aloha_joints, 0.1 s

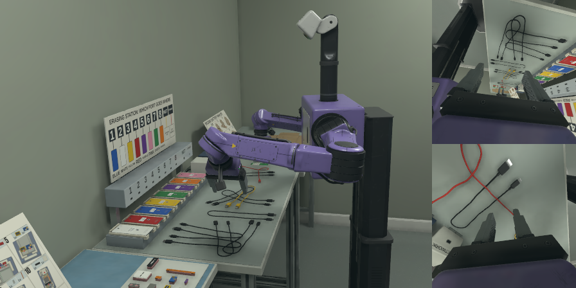R joints 132 131 51 125 -67 -122 -16, 297 -485 87, 5 9 -99, -86 51 0, 40. L joints 153 89 34 110 -17 -109 -45, 398 330 241, -12 -56 -82, 98 -21 0, 84. Torso joints 835. Base. Camera 316 1574 691, 9 -97 -24, -100 -8 -5
[2.665, 1.558, 0.586, 1.921, -0.302, -1.909, -0.781, 0.89, 2.308, 2.283, 0.893, 2.180, -1.173, -2.122, -0.275, 0.42, 0.835, 0.000, 0.000, 0.000]

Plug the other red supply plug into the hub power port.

[2.664, 1.557, 0.586, 1.920, -0.303, -1.907, -0.784, 0.89, 2.333, 2.246, 0.806, 2.279, -1.149, -2.152, -0.468, 0.42, 0.835, 0.000, 0.000, 0.000]
